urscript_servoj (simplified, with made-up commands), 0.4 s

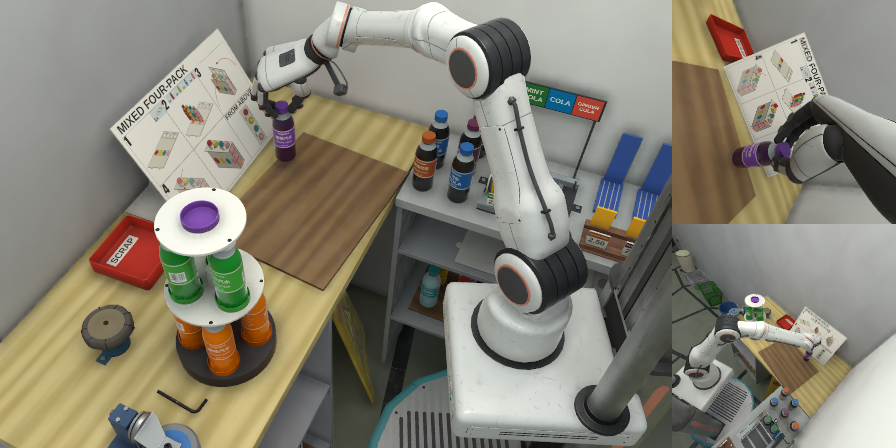R joints 54 29 87 33 43 -110, 555 -532 199, 8 -34 -94, 99 14 3, 21, tips 21 45 176, 34 87 178, 9 88 178, -14 58 84, -30 58 76. Torso joints 528. Camera 360 670 1125, 4 -67 -74, -100 -6 0
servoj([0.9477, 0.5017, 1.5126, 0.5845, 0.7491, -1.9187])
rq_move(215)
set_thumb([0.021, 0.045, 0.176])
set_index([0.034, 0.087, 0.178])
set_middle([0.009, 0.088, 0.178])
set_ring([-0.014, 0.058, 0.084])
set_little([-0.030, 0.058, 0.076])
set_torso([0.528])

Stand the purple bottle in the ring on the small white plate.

servoj([0.9477, 0.4928, 1.4988, 0.5557, 0.7704, -1.8957])
rq_move(242)
set_thumb([0.024, 0.069, 0.168])
set_index([0.032, 0.074, 0.174])
set_middle([0.008, 0.076, 0.172])
set_ring([-0.014, 0.060, 0.080])
set_little([-0.031, 0.059, 0.072])
